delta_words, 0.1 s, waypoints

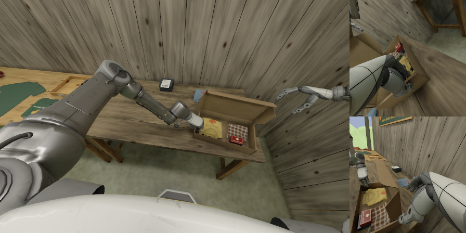R 579 440 422, -47 88 -5, -45 -19 87, 78, tips 11 4 134, 25 98 136, 6 98 135, -12 99 132. L 137 671 427, 7 97 25, -96 -1 28, 6, tips 17 -42 133, 25 -63 135, 7 -64 135, -11 -65 131. Base. Head 9 52. Camera 734, 0 79 62, 100 0 0

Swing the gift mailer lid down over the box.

R left 1 tipaway 0 open 1t500500500i500500500m500500500r500500500 L left 5 near 27 ccw 5 close 6t500489496i499507498m500504499r500501500 B500500500 E498500
